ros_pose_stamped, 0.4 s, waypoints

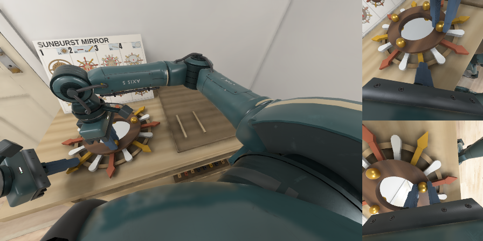R 406 -10 854, -1 0 -100, -91 41 1, 24. L 422 113 836, 31 -65 -70, -94 -13 -30, 0. Base. Head -37 46. Camera 93 -49 1187, 56 -42 -72, -61 -80 0
right_pose: {position: {x: 0.4062, y: -0.0097, z: 0.8540}, orientation: {x: 0.543, y: -0.840, z: -0.003, w: 0.002}}
right_gripper: {position: 0.0240}
left_pose: {position: {x: 0.4220, y: 0.1126, z: 0.8359}, orientation: {x: 0.655, y: -0.648, z: 0.367, w: 0.131}}
left_gripper: {position: 0.0000}
base: {forward: 0.0000, left: 0.0000, turn_left: 0.000}
head: {pan: -0.650, tilt: 0.799}

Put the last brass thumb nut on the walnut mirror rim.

right_pose: {position: {x: 0.4061, y: -0.0096, z: 0.8531}, orientation: {x: 0.521, y: -0.854, z: -0.002, w: 0.001}}
right_gripper: {position: 0.0000}
left_pose: {position: {x: 0.4213, y: 0.1133, z: 0.8319}, orientation: {x: 0.656, y: -0.649, z: 0.362, w: 0.131}}
left_gripper: {position: 0.0004}
base: {forward: -0.0001, left: -0.0001, turn_left: 0.000}
